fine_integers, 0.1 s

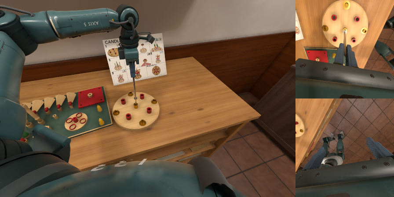R 387 -286 535, 0 0 -100, 0 -100 0, 110. L 487 264 256, -1 0 -100, -82 -57 1, 7. Base. Head 23 46. Camera 104 31 556, 64 27 -72, 39 -92 0
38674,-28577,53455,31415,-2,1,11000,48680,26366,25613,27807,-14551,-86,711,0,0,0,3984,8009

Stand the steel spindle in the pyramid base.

38663,-28580,53456,31416,-4,1,11000,48546,26425,25313,27807,-14560,-91,6,7,-2,0,3955,7994
